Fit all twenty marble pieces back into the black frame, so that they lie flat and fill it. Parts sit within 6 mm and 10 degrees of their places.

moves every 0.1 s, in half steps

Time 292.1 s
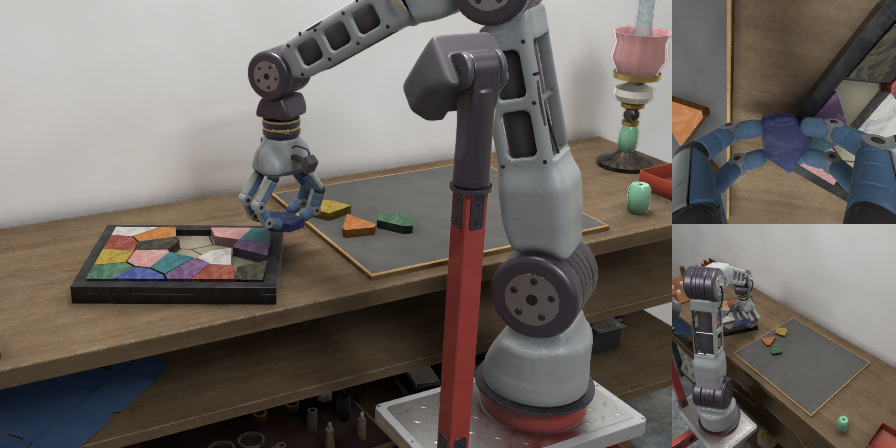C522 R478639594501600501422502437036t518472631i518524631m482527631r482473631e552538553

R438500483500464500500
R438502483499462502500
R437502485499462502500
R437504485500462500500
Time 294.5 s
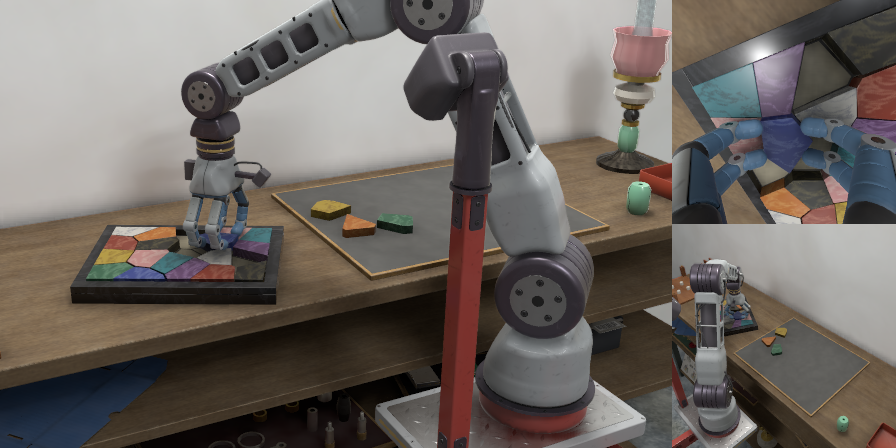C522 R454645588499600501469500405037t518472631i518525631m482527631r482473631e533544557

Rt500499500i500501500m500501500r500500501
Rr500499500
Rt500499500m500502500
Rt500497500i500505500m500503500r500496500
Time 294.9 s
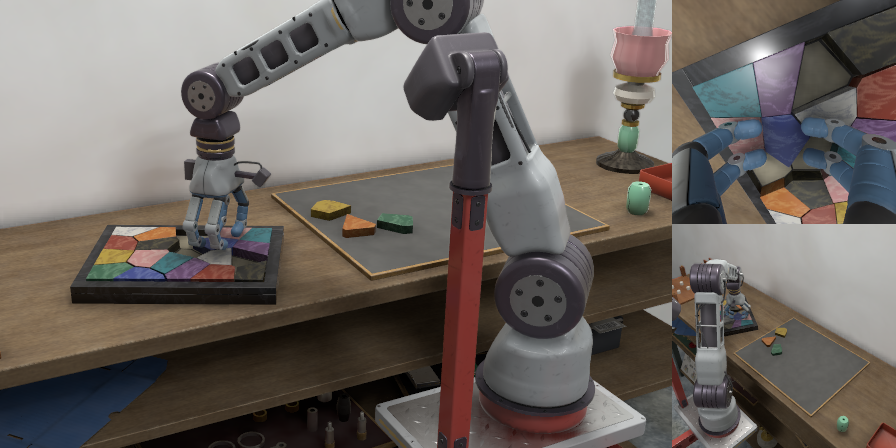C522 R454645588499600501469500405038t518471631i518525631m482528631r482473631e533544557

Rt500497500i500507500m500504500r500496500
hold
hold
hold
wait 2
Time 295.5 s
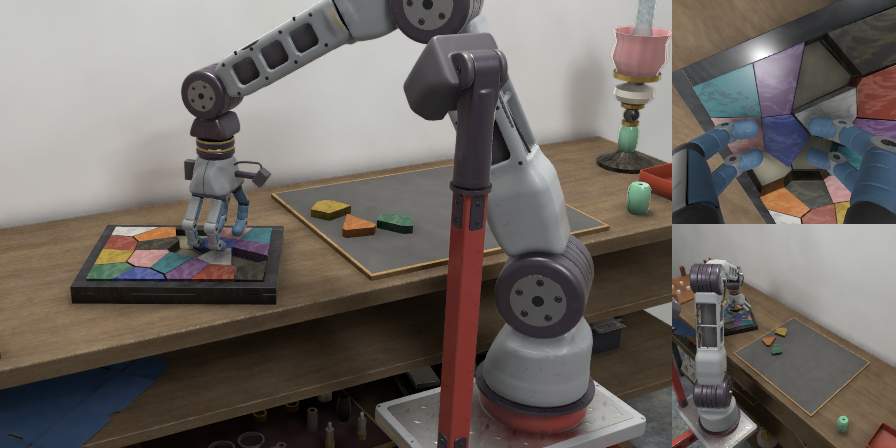C522 R454645588499600501469500405048t518468631i518532631m482532631r482469631e533544557

R500496500
R500494500
R500490500
R500488500
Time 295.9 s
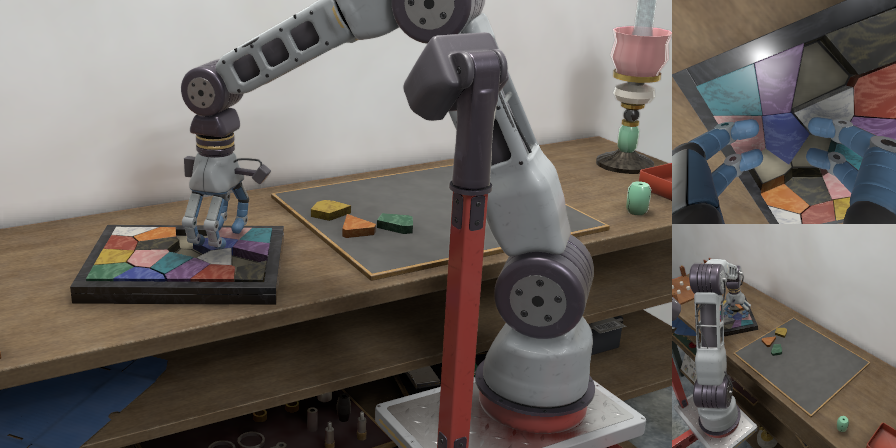C522 R454644588499600501469500405048t518468631i518532631m482532631r482469631e534544557

R500486500
hold
hold
hold
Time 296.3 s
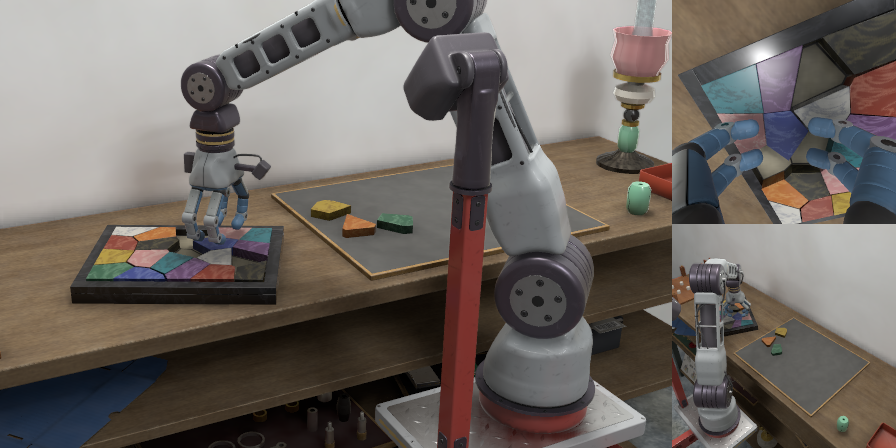C522 R454642588499600501469500405048t518468631i518532631m482532631r482469631e534544556

R504488502t500496505i500504504m500504504r500495504
R511478505t500493510i500507509m500508509r500492509
R532476513t500493509i500507509m500507509r500492509
R553482524t501495506i500504506m500504506
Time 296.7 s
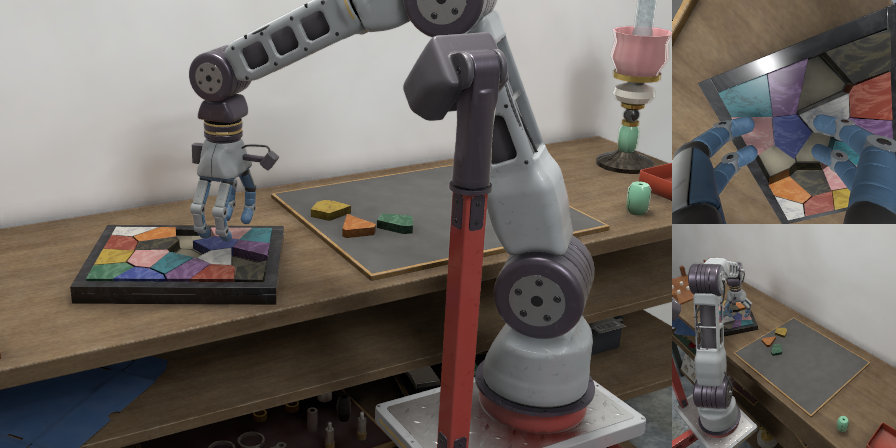C522 R459638590499600501469500405063t518461640i518540640m482540640r482460640e538542556

R573486532
R587492535t501500500r500500501
R593496538501498498500t500500499
R595498538t500501499
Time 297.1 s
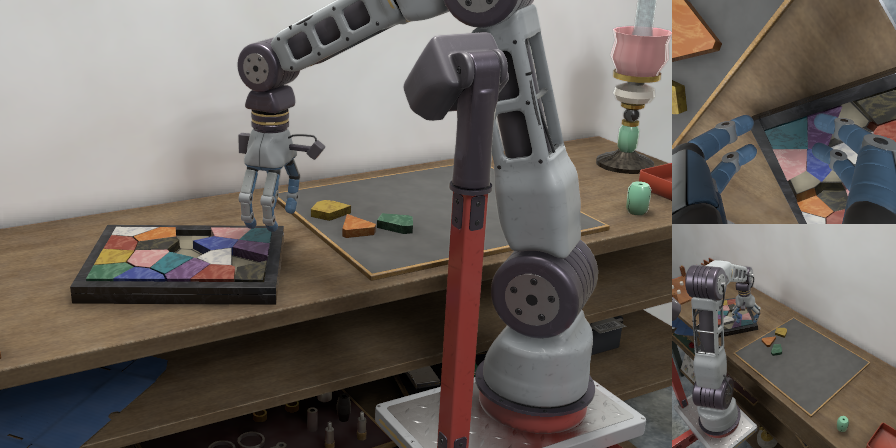C522 R477637597499600501470500405064t519460641i518540642m482540642r482460642e550538554

R593498538t499500500
R593498538
R593498538
R593498538
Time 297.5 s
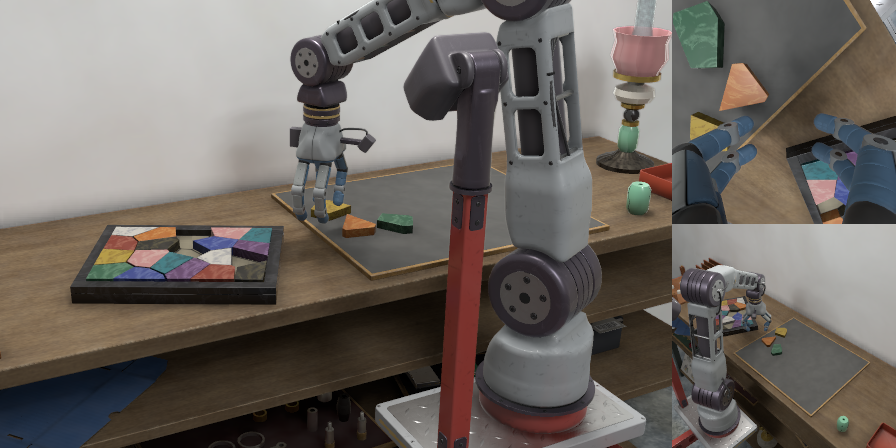C522 R497637605499600501470500405065t518460642i518540642m482540642r482460642e562536551

R593500538
R595500538501498498500
R595502538
R591506537
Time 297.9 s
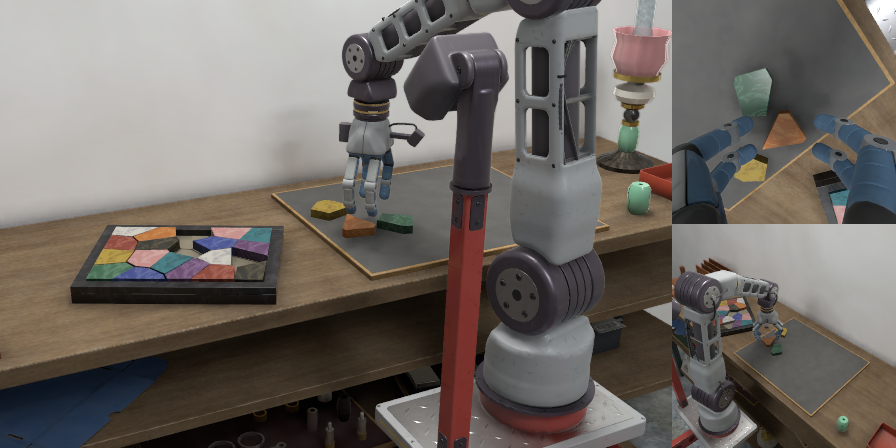C522 R518637613499600501471500404064t518460642i518540642m482540642r482460642e570535547

R577514533502500496500
R561520525
R537522515
R517522507
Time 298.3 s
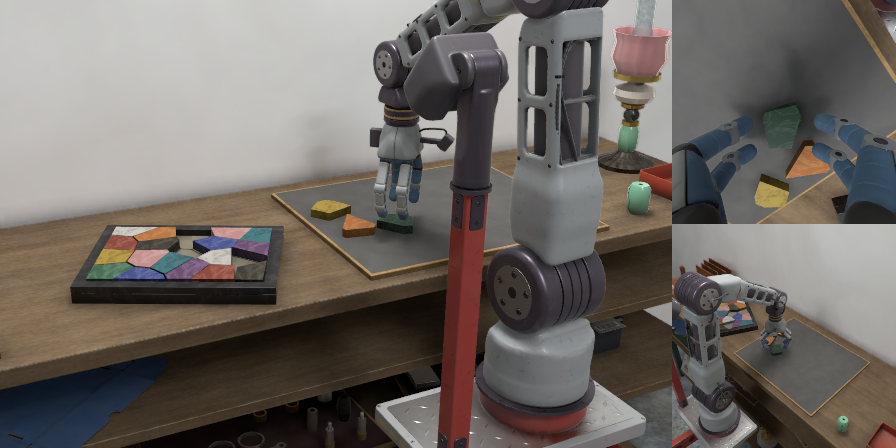C522 R529642618501600501471501404064t518460642i518540642m482540642r482460642e571535547

R505514504
hold
hold
hold
R499516497t500504495i500496495m500496495r500504495
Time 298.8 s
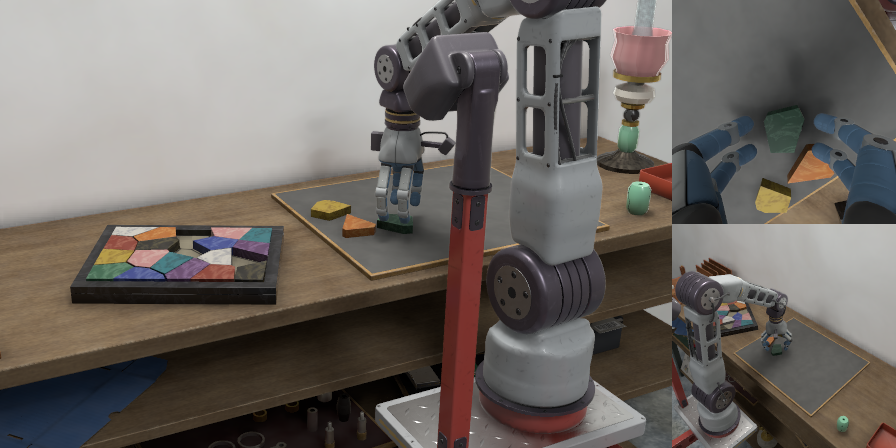C522 R529643618501600501471501404064t518460642i518540642m482540642r482460642e571535548

R501530498t500505493i500495493m500495493r500505493
R500534500499500502500i500495493m500495493r500504493
R500528500i500496493m500496493r500504493
R501518498t500501499i500495496m500496496r500505496
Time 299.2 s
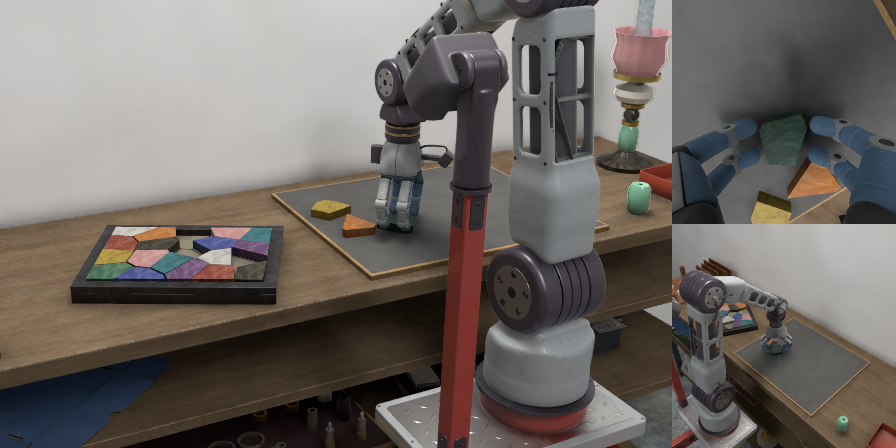C522 R529648618500600501471501404053t518465635i518534634m482534634r482465634e569535551

R500508500t500502498i500495498m500496498r500505498
Rt500503496i500496499m500496499r500504499
Rt500503497i500495500m500496500r500504500
Rt500504498i500500499m500495499r500500499
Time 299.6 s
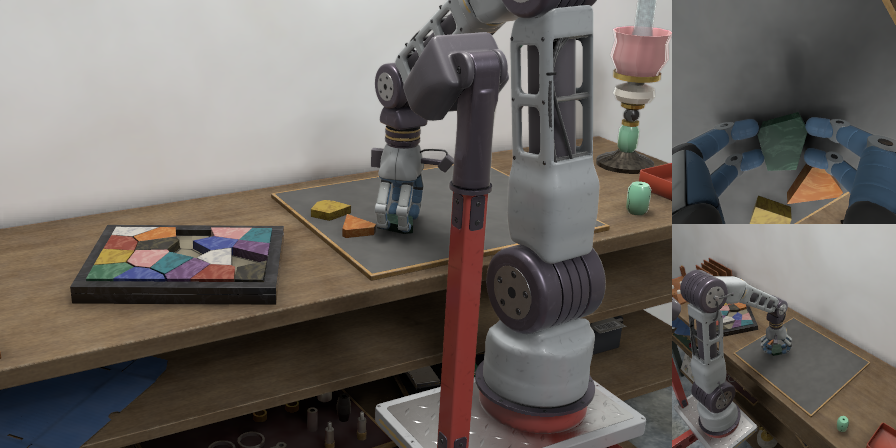C522 R529650618500600501471501404045t518468631i518529631m482529631r482470631e569535551

Rt500504500m500495500
Rm500495500
Rt500498500m500495500
Rt500503499i500496499m500497499r500504499
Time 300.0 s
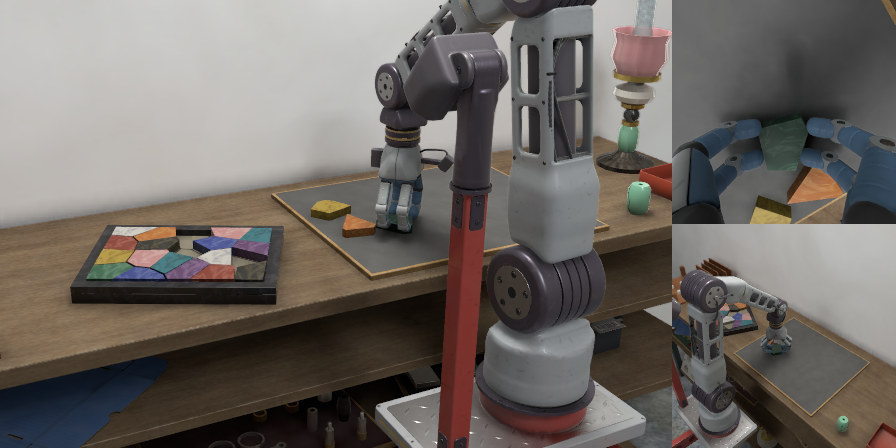C522 R529650618500600501471501404044t518470631i518530630m482524631r482470630e569535551

Rt500508497i500490497m500492496r500510497
Rt500512496i500485495m500487494r500515495
Ri500485494m500486493r500514495
hold
Rt501512495
hold
R500496500
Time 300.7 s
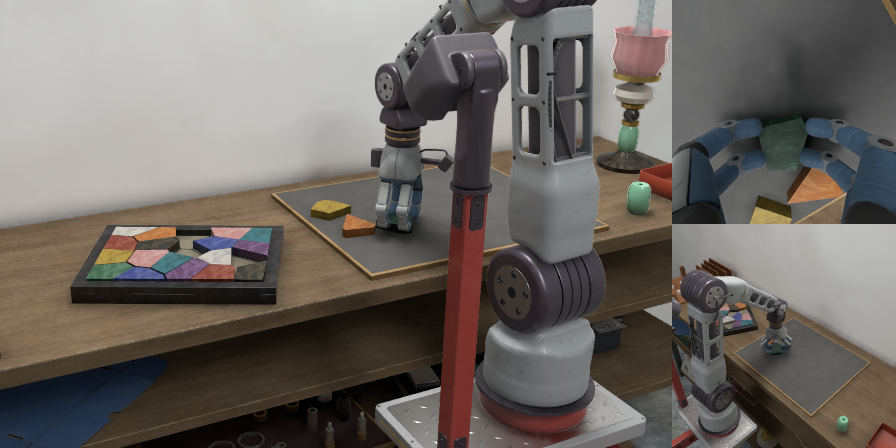C522 R529650618500600501471501404042t519471631i518529630m482524631r482472630e569535551

R500490500
R500478500500502500500
R498468499500506500500
R491466496500516500500
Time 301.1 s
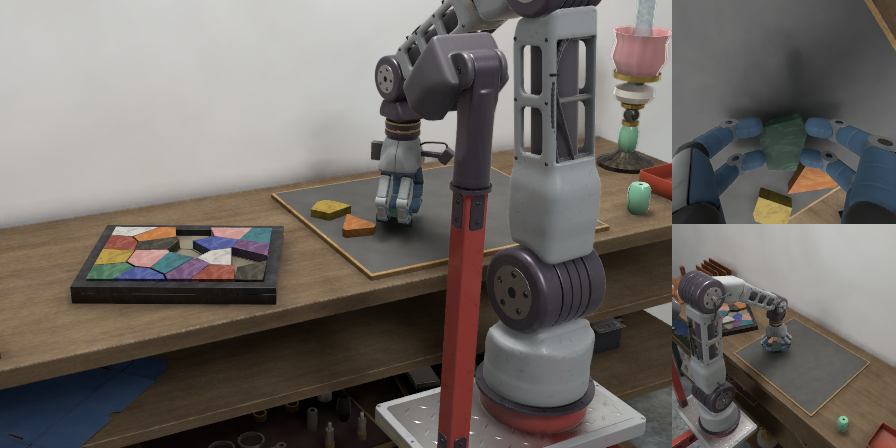C522 R529647618500600501470501405041t519472631i518529630m482524631r482472630e570535549

R483472493500526500500
R476480490498532499500
R470484488498536499500
R467488486500538500500
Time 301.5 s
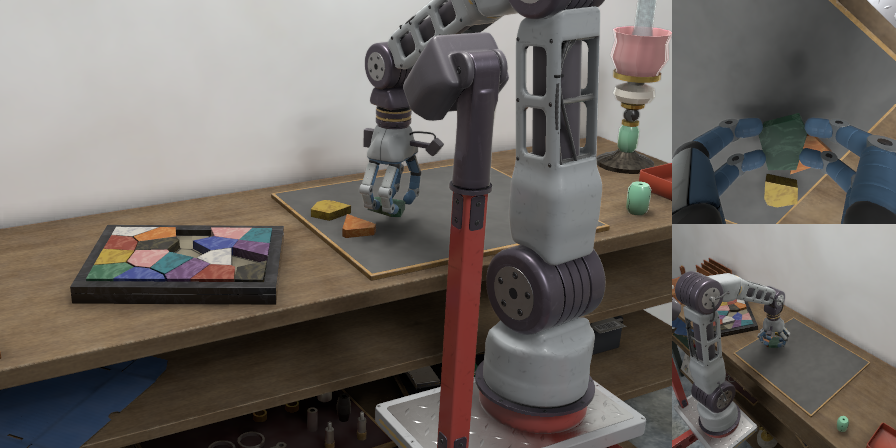C522 R524641616501600500448501415041t519472631i518528630m482524631r482472630e570535548

R467490486500538500500
R467492486500538500500
R465494486500538500500
R465496486500538500500
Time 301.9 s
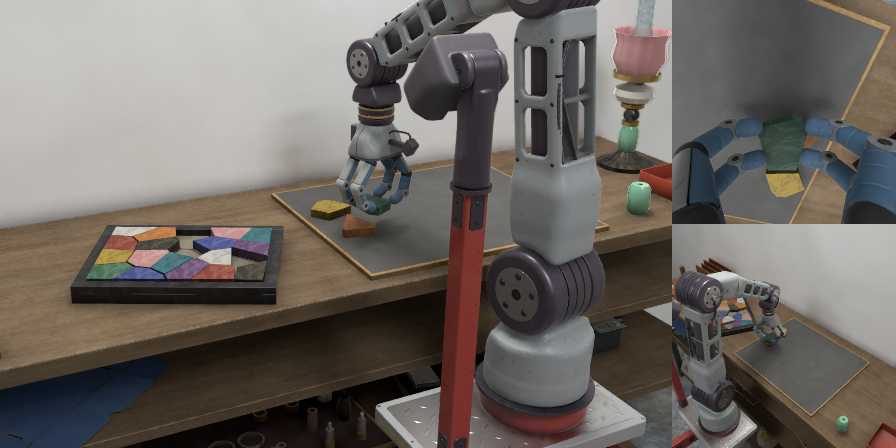C522 R517639613501600501426501433041t519472631i518528630m482524631r482472630e569535548

R465500486500538500500
R465500486499538502500
R465500486499538502500
R465500486500538500500
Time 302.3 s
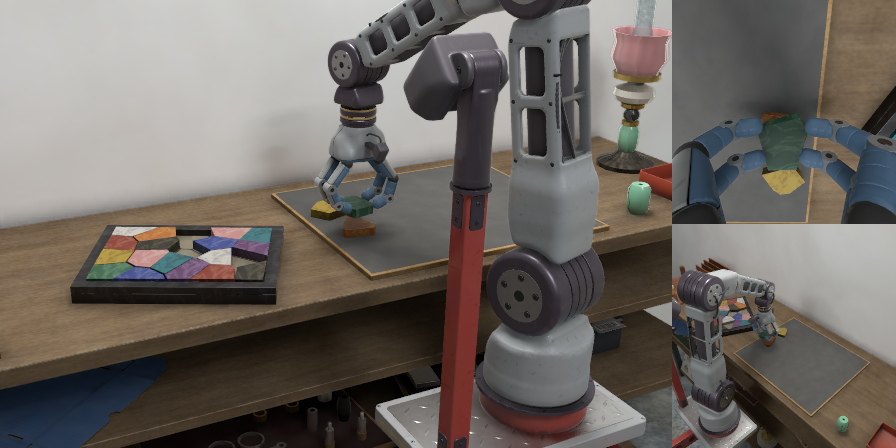C522 R509639610500600500410501457041t519472631i518528630m482524631r482472630e567535549

R465500486500538500500
R465500486500538500500
R465498486500538500500
R464500488499538502500
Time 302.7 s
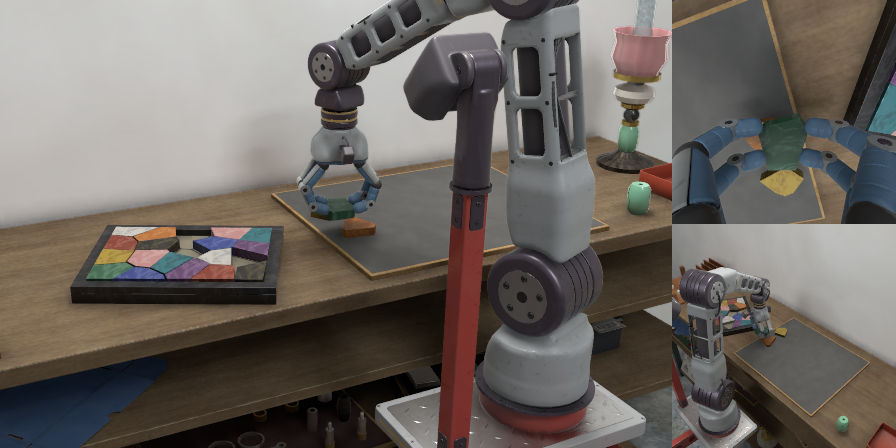C522 R503639607501600500402501480041t519472631i518528630m482524631r482472630e564536551

R465500486499536502500
R465500486500536500500
R465498486500538500500
R465500486500538500500
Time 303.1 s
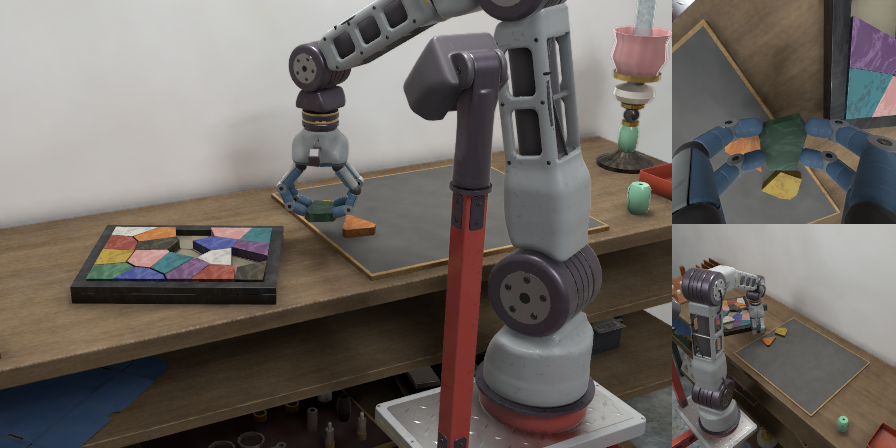C522 R494639604500600500401500512041t519472631i518528630m482524631r482472630e560536552

R465500486500538500500
R465500486500538500500i501485495m501486493r501513496
R467500486499538502500i501485495m501486493r501513496
R465502486499538502500i501486494m501486492r501513495
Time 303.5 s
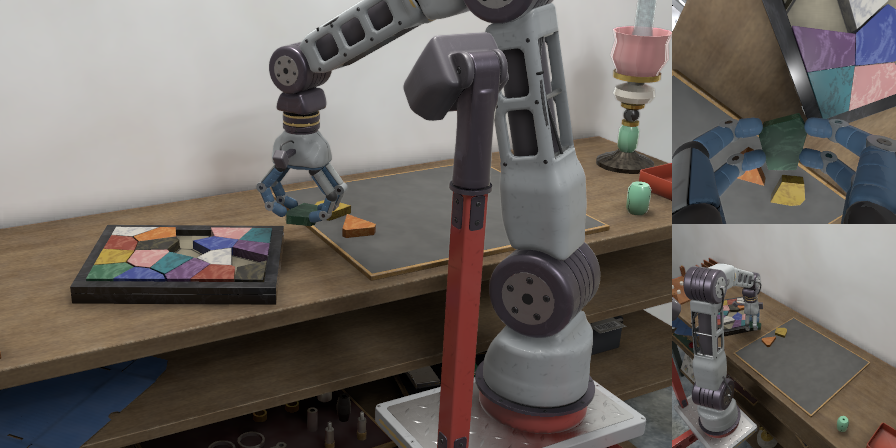C522 R486639601500600500408500539041t519472631i518528630m482524631r482472630e556537553

R465500486500538500500i501486494m501486493r501513495
R465500486500538500500i501486494m501486493r501513495
R465500486500538500500i501486495m501486493r502513495
R465500486500538500500i502486495m502486493r502513495
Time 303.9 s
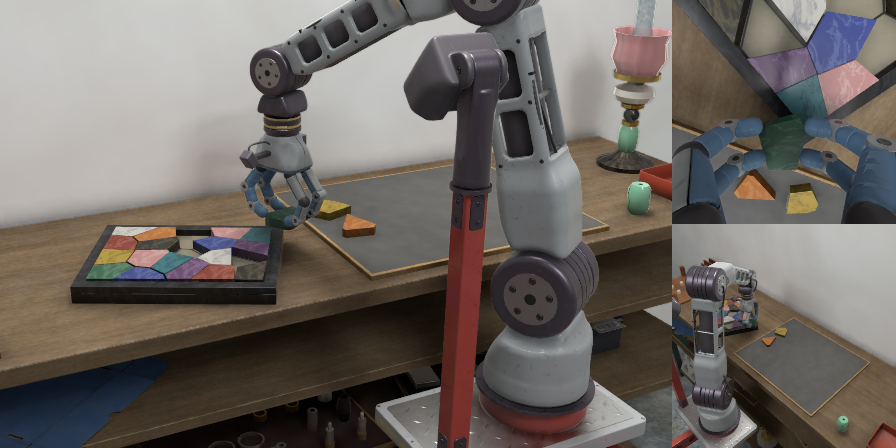C522 R479639598500600500423500564041t519472631i518528630m482524630r482472631e552538555

R467500486500538500500i502486494m502486493r502513494
R465500486500536500500i502486494m502486493r502513494
R465500486500536500500i502486494m502486493r502513494
R465498486502538501500i502486494m502486493r502513494
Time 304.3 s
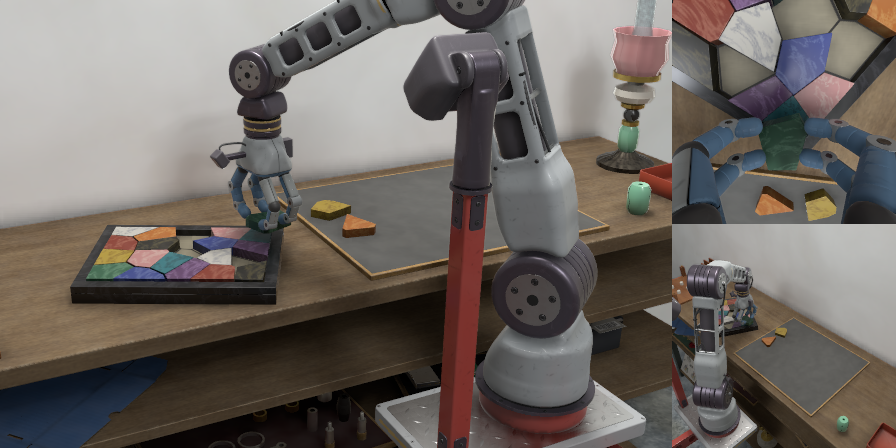C522 R471639595500600500444500583041t519472631i518528630m482524630r482472630e547539555

R465500486502538501500i502486494m502486493r502513494
R465500486499538502500i502486494m502486493r502513495
R465500486499538502500i502486494m502486493r502513495
R465500486500538500500i502486494m502486493r502513494
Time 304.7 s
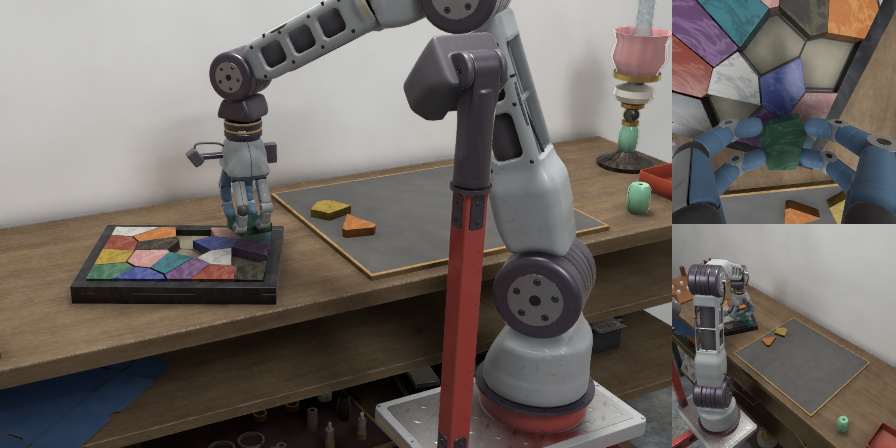C522 R463639592499600501470499595041t519472631i518528630m482524630r482472630e542541556

R466500484500538500500i502486494m502486493r502513494
R465500486500538500500i502486494m502486493r502513494
R465500486500538500500i502486494m502486493r502513494
R465500486500538500500i502486494m502486493r502513494
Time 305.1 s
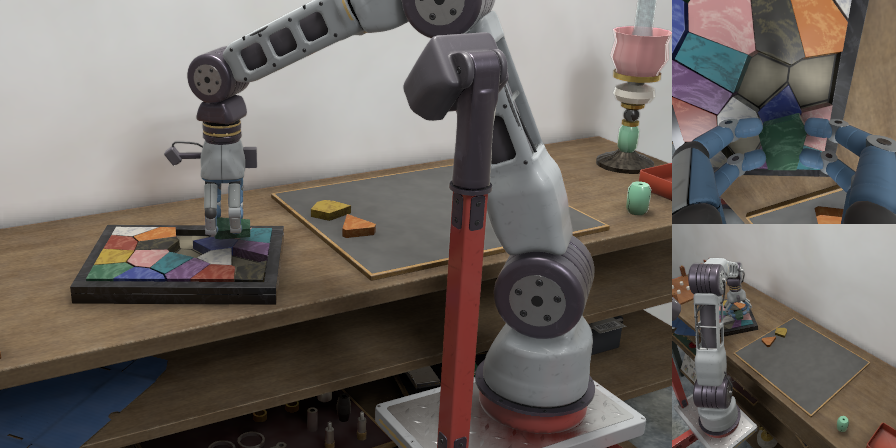C522 R456639589500600501498499600041t519472631i518528630m482524630r482472630e536543556

R467502486500538500500t499511494i502486494m502486493r502513494
R467502486500536500500i502486494m502486493r502513494
R465504486500536500500i502486494m502486493r502513495
R465504486502538501500i502486494m502485493r502513495
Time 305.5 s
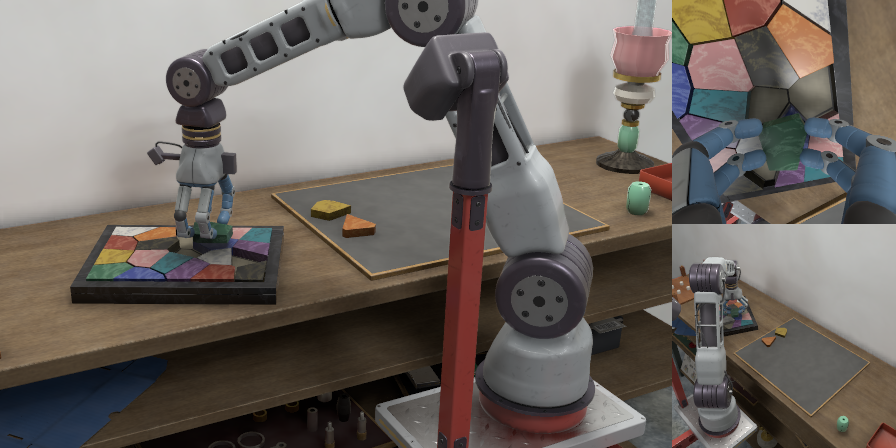C522 R448640586500600501526499597041t519471631i518528630m482524631r482472630e531545556

R467506486502538501500t500511495i502486494m502485493r502513495
R470508488500532500500i502486494m502485493r502513495
R478508491500526500500i502486494m502485493r502513495
R487508495500518500500i502486494m502485493r502513495
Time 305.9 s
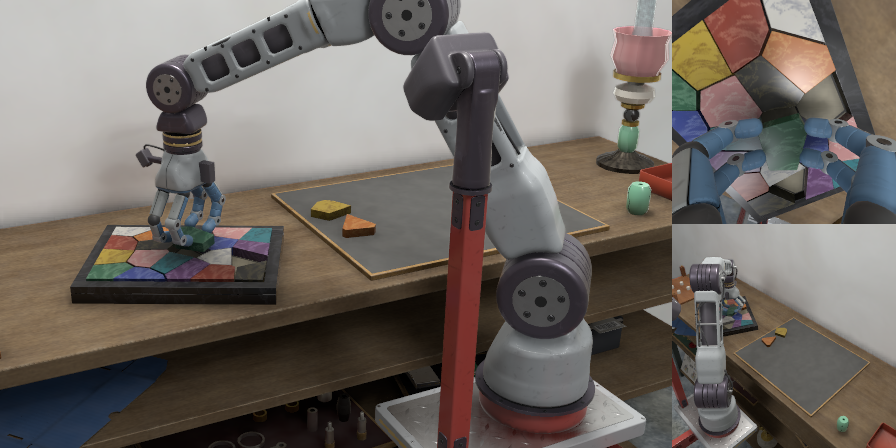C522 R442641583500600502547498589041t519471631i518528630m482524631r482472630e526548556

R494508498499512502500i502486495m502485493r502513495
Ri502486495m502485493r503513495
R500500500500502500500i503486495m502485493r503513495
Ri503486495m503485493r503513495
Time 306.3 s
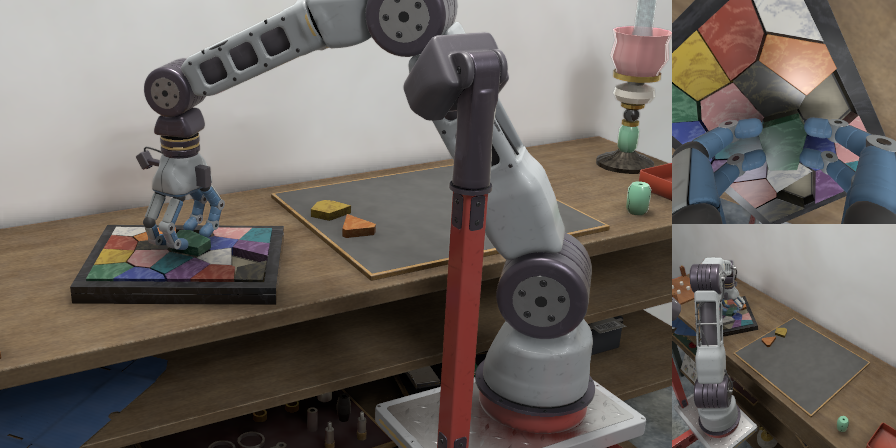C522 R441643583500600502553499584040t519471631i518528630m482524631r482472630e525548556

Ri503486494m503485493r503513495
R500500500i503486494m503485493r503513495
R500502500i503486494m503485493r503513495
R498506499i503486494m503485493r503513495
R497508501500502500500i503486494m503485493r503513495
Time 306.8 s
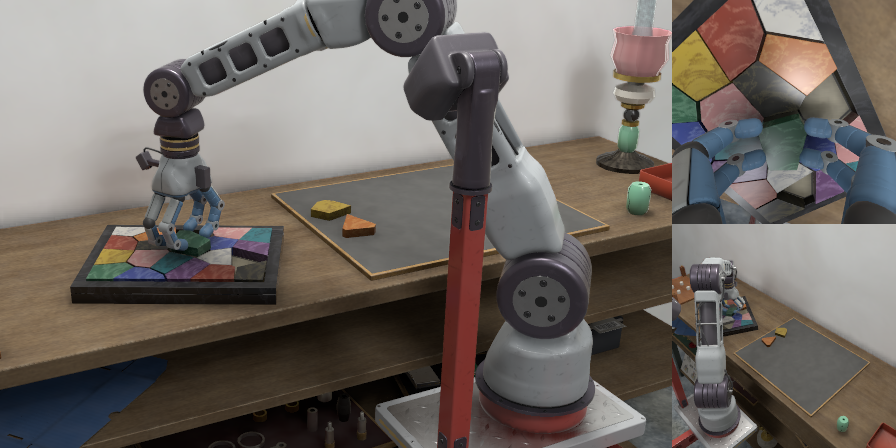C522 R441643583500600502553499584040t519471631i518528630m482524631r482472630e525548556

R500508500i503486494m503485493r503513495
R502508501i503486494m503485493r503513495
R501508498i503486494m503485493r503513495
R500506500i503486494m503485493r503513495
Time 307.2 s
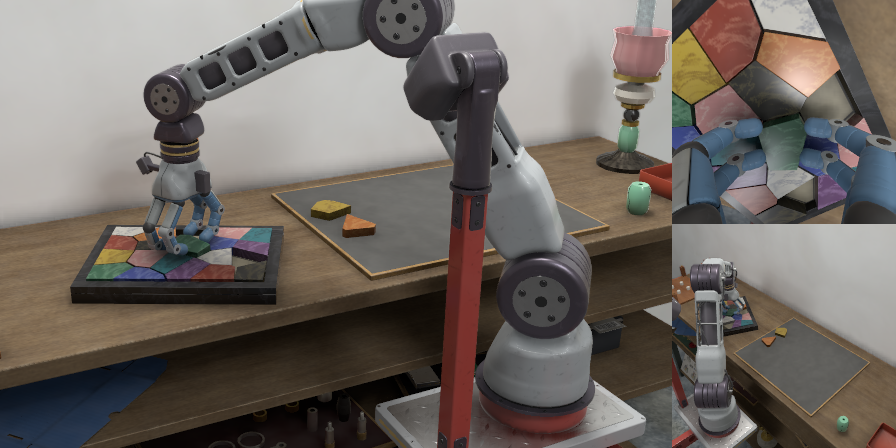C522 R441645583500600502554499584040t519471631i518528630m482524631r482472630e524549556

R500502500i503486494m503485493r503513495
Ri503486494m503485493r503513495
Ri503486494m503485493r503513495
R500500500t500508496i502489496m502489495r502510496
Rt500503499i501496499m501496499r501504499
Rt500499500i500501500m500501500r500499500
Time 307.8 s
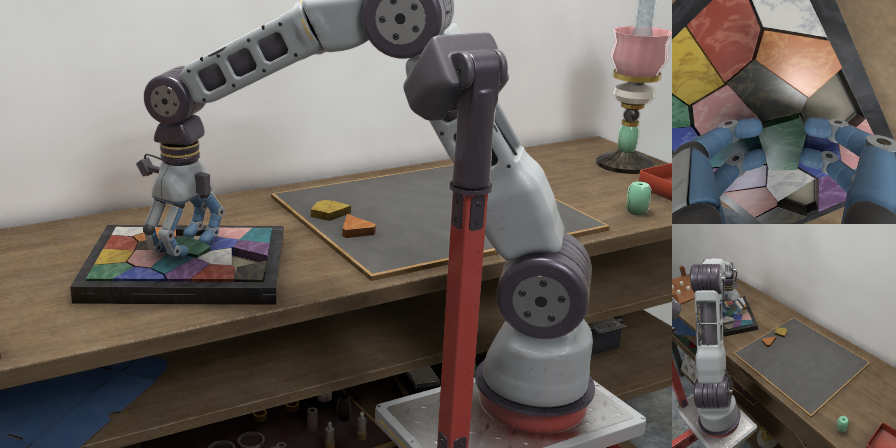C522 R441646583500600502554499584041t519471631i518528630m482524631r482472631e524549556

hold
Rt500498500
Rt500497500i500504501m500507500r500496500
Rt500497500m500507500r500496501
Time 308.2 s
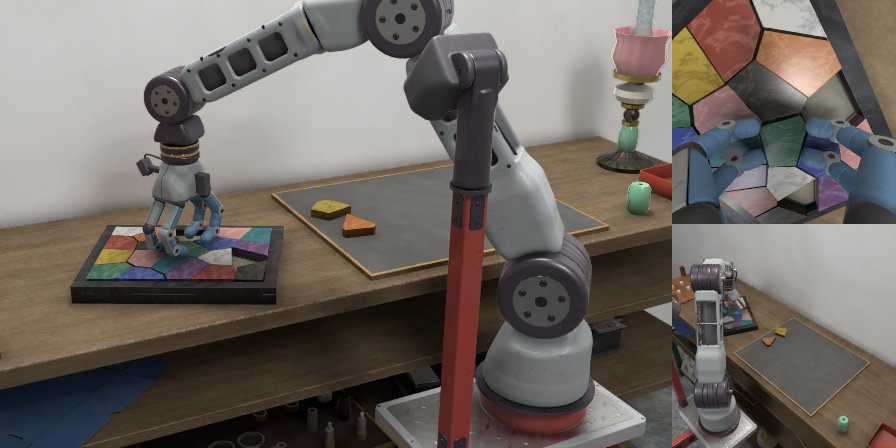C522 R441645583500600502554499584045t519469631i518530631m482528631r482470630e524549556

hold
Rm500503500
hold
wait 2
R500496500
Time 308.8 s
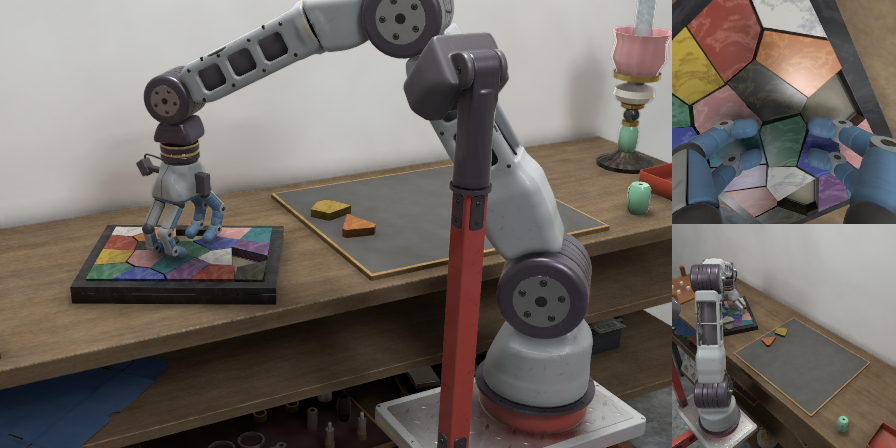C522 R441645583500600502554499584049t519467631i518532631m482532631r482468631e524549556

R500492500
R500490500
R500488500
R500486500
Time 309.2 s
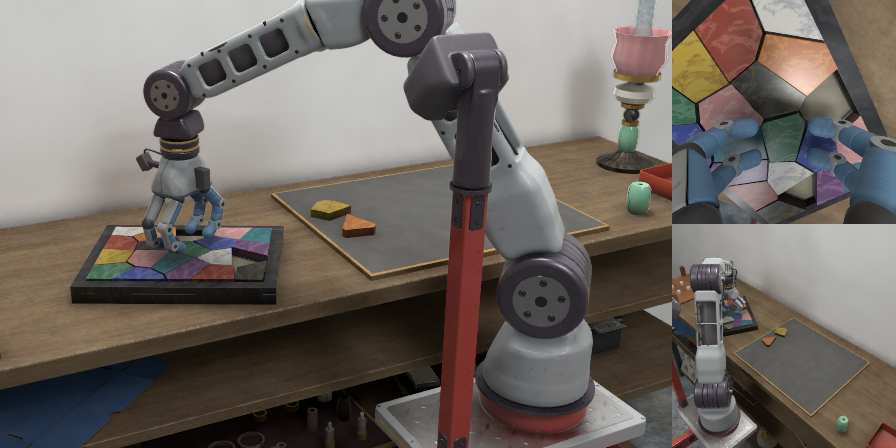C522 R441643583500600502554499584049t519467631i518532631m482532631r482468631e525548556

hold
hold
hold
R504488502500498500500t500497505i500504505m500504505r500496505
R510478508500494500500t500493509i500507509m500507509r500493509
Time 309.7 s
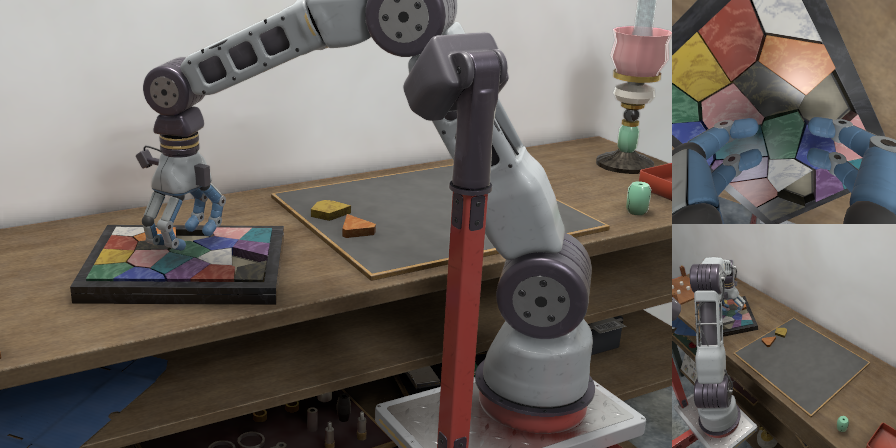C522 R441642583500600502554499584051t519467632i518533633m482533632r482467633e525548556

R526476526500490500500t500493509i500507509m500507509r500493509
R547482543500486500500t500494506m500504506
R565486559500482500500t500499502
R574492569500478500500
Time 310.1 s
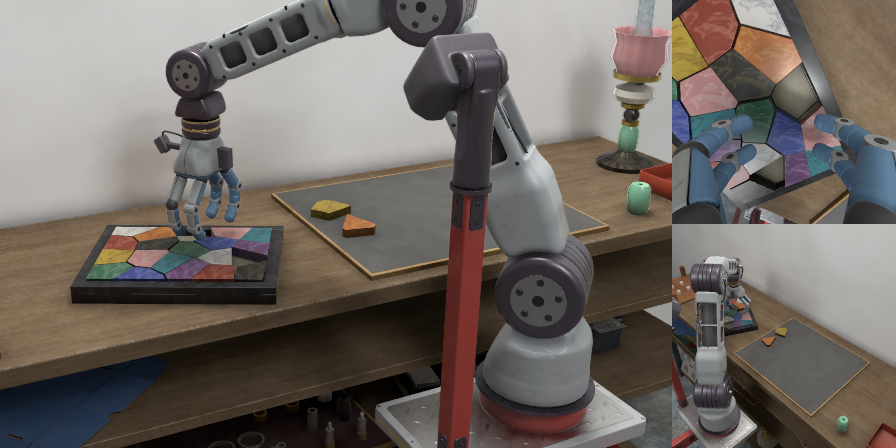C522 R451637591499600502545499589065t519459642i518540641m482541641r482459642e533545558

R580496574498476499500
R582498574500476500500
R580498574500478500500
R580498574501478498500
